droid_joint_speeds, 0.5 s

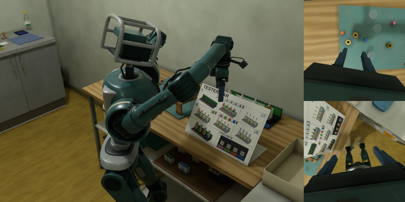R joints 134 18 -102 84 -49 98 -116, 414 -50 446, 0 0 -100, 0 -100 0, 110. L joints -31 114 -98 60 -115 -65 -96, 54 809 175, 29 17 -94, 49 -87 0, 44. Torso joints 439. Base. Camera 279 -1214 1073, -11 86 -50, 99 11 -4

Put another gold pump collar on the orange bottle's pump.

[0.00, 0.00, 0.00, 0.00, 0.00, 0.00, 0.00, 0.00, 0.19, -0.13, 0.17, 0.28, 0.51, 0.64, -0.04, 0.60, 0.000, 0.000, 0.001, 0.001]
